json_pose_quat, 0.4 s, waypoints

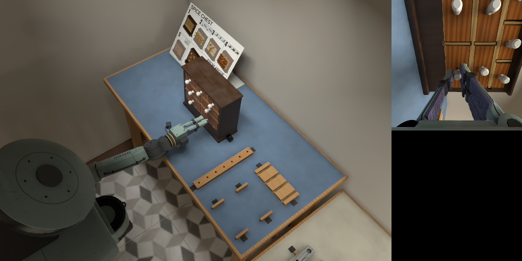R 771 234 98, 100 0 -1, 1 0 100, 15. Base. Camera 217 -504 1339, 34 47 -82, 81 -58 0
{"arm": {"position": [0.771, 0.234, 0.098], "rotation": [0.498, 0.503, 0.501, 0.498], "gripper": 0.015}, "base": [0.000, 0.000, 0.000]}

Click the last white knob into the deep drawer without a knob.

{"arm": {"position": [0.785, 0.234, 0.099], "rotation": [0.501, 0.500, 0.501, 0.499], "gripper": 0.000}}
